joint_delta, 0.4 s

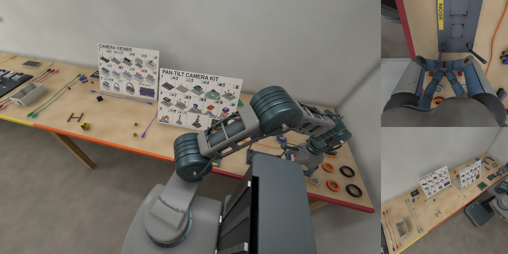R joints 102 54 43 82 0 56 -21, -395 -350 40, 0 0 -100, -71 -71 0, 14, tips 0 -17 156, 16 0 155, 0 15 155, -15 0 155. Torso joints 553. Base. Head -74 50. Camera -40 89 720, 17 -61 -77, -96 -27 0

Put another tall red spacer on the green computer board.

R500500502500500497500507t500497502i505500503m500505502r495500503 B500500500
